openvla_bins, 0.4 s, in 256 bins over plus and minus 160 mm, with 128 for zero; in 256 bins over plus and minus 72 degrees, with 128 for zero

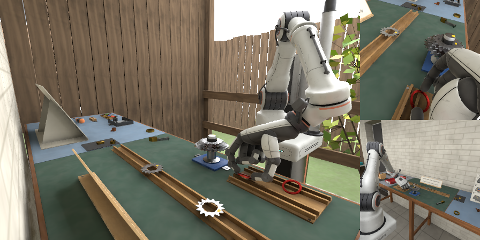R 185 164 567, -31 95 -5, -62 -17 77, 21, tips 24 38 154, 24 96 156, 9 64 91, -14 59 82, -31 59 74. Base. Camera 302, -2 -97 -22

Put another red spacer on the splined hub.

123 102 130 130 119 123 32 128 127 129 128 129 129 128 127 130 128 128 129 128 127 129 128 128 128
